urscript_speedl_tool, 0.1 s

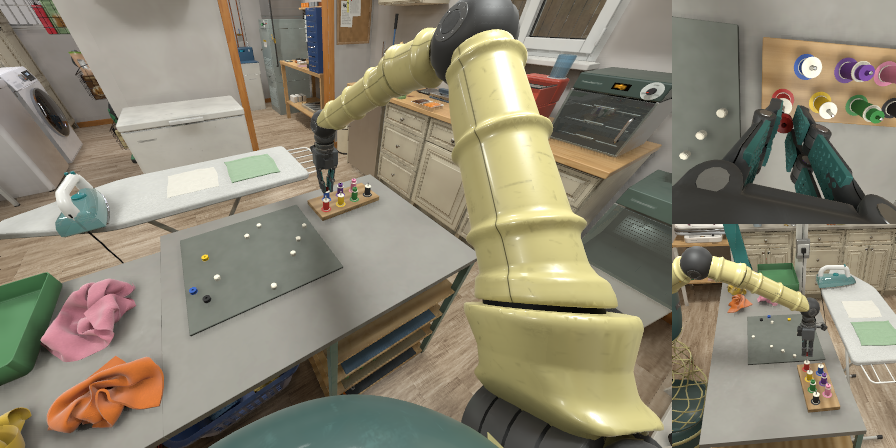R -38 489 801, 0 100 1, 95 0 32, 15. Base. Camera 627, 0 65 76, 100 0 0

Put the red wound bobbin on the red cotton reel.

speedl(in_tool([0.000, -0.003, 0.075, 0.00, 0.00, 0.00]), a=5)
rq_move(255)
set_base([0.000, 0.000, 0.00])
